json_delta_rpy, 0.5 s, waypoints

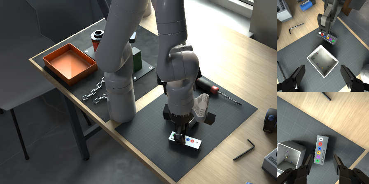R 279 -469 74, 6 11 -99, -18 -98 -12, 53. L 265 -320 116, 15 -44 -89, -97 -25 -4, 85. Camera 286 -1185 981, -13 69 -71, 99 11 -8

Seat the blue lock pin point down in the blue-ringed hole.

{"right": {"position": {"x": -20.6, "y": -6.4, "z": 4.3}, "rotation": {"roll": 2.5, "pitch": -9.5, "yaw": 6.5}}, "left": {"position": {"x": 8.5, "y": 7.9, "z": -3.6}, "rotation": {"roll": 7.0, "pitch": -1.9, "yaw": -5.9}}}
